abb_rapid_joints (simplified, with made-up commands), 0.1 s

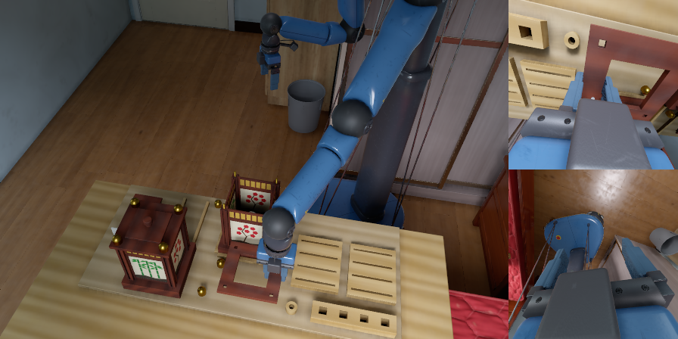R joints 2 -19 128 0 -109 -2, 310 -225 959, 0 0 -100, 0 -100 0, 94. L joints 32 43 32 0 -75 27, 562 521 884, 0 0 -100, 86 -51 0, 34. Torso joints 803. Base. Camera 814 1092 1940, -22 -65 -72, -95 32 0
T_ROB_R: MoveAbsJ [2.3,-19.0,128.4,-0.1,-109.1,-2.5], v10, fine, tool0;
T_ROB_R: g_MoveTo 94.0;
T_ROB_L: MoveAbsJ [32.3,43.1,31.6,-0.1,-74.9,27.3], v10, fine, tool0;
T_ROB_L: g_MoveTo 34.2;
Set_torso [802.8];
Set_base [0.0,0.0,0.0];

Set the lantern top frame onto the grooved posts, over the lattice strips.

T_ROB_R: MoveAbsJ [2.4,-19.0,128.4,0.0,-109.1,-2.5], v10, fine, tool0;
T_ROB_L: MoveAbsJ [32.3,40.4,40.7,0.0,-81.3,27.2], v400, fine, tool0;
T_ROB_L: g_MoveTo 0.0;
Set_base [0.0,0.1,0.0];
